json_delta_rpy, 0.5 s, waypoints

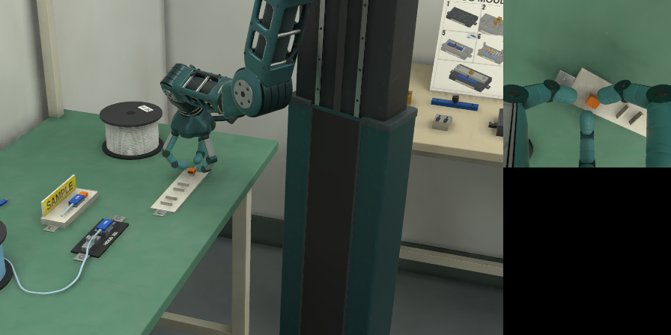R -46 -357 818, 1 0 -100, 93 37 0, 28, tips 0 -22 136, 19 11 136, -19 11 136. Base. Camera 1117 745 1618, -70 -56 -45, -63 77 2

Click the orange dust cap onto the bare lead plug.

{"arm": {"position": {"x": 0.0, "y": -0.1, "z": -4.1}, "rotation": {"roll": -0.2, "pitch": 0.0, "yaw": -0.6}, "grip": 0.16, "thumb": {"thumb_x": 0.0, "thumb_y": 4.4, "thumb_z": 0.6}, "index": {"index_x": -3.8, "index_y": -1.9, "index_z": 0.7}, "middle": {"middle_x": 3.9, "middle_y": -3.0, "middle_z": 0.7}}}
